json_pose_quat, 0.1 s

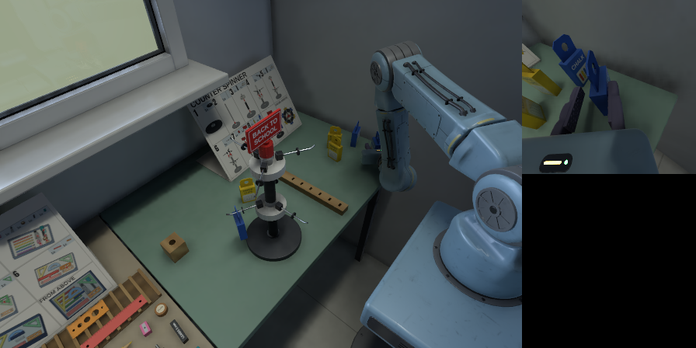R 434 -378 50, 65 -74 -17, -76 -66 0, 37. Base. Camera 126 475 738, 54 -49 -69, -73 -68 -8
{"arm": {"position": [0.434, -0.378, 0.050], "rotation": [0.267, 0.697, -0.318, 0.585], "gripper": 0.037}, "base": [0.000, 0.000, 0.000]}

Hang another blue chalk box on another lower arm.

{"arm": {"position": [0.434, -0.377, 0.050], "rotation": [0.267, 0.697, -0.319, 0.585], "gripper": 0.000}}
